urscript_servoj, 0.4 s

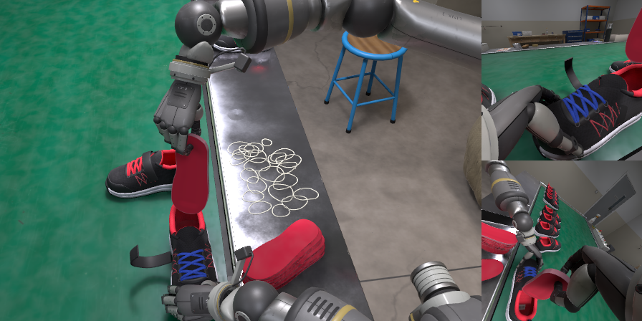R joints 124 33 -99 52 126 -68 -47, 784 -187 272, 0 0 -100, 47 88 0, 2, tips 15 25 91, 16 41 91, 6 38 52, -8 36 47, -18 35 43. L joints 92 11 -92 52 68 -23 64, 800 -75 25, 0 -62 -79, -100 0 0, 75, tips 13 5 105, 18 -82 106, 4 -83 106, -10 -87 103, -23 -81 90. Torso joints 180. Camera 773 378 788, -10 -71 -70, -99 14 0
servoj([2.1669, 0.5676, -1.7349, 0.9057, 2.1988, -1.1833, -0.8251]) # right
rq_move(250) # right
set_thumb([0.015, 0.025, 0.091]) # right
set_index([0.016, 0.041, 0.091]) # right
set_middle([0.006, 0.038, 0.052]) # right
set_ring([-0.008, 0.036, 0.047]) # right
set_little([-0.018, 0.035, 0.043]) # right
servoj([1.6044, 0.1848, -1.6087, 0.9162, 1.1850, -0.3972, 1.1255]) # left
rq_move(16) # left
set_thumb([0.013, 0.005, 0.105]) # left
set_index([0.018, -0.082, 0.106]) # left
set_middle([0.004, -0.083, 0.106]) # left
set_ring([-0.010, -0.087, 0.103]) # left
set_little([-0.023, -0.081, 0.090]) # left
set_torso([0.180])

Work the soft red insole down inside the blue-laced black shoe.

servoj([2.2348, 0.5915, -1.7592, 0.9573, 2.2094, -1.1797, -0.7947]) # right
rq_move(254) # right
set_thumb([0.015, 0.034, 0.086]) # right
set_index([0.019, 0.030, 0.084]) # right
set_middle([0.006, 0.038, 0.053]) # right
set_ring([-0.008, 0.035, 0.048]) # right
set_little([-0.018, 0.036, 0.043]) # right
servoj([1.6461, 0.2213, -1.5974, 1.0027, 1.0994, -0.4331, 1.2193]) # left
rq_move(63) # left
set_thumb([0.014, -0.035, 0.103]) # left
set_index([0.017, -0.060, 0.107]) # left
set_middle([0.003, -0.072, 0.106]) # left
set_ring([-0.010, -0.083, 0.103]) # left
set_little([-0.024, -0.080, 0.090]) # left
set_torso([0.171])
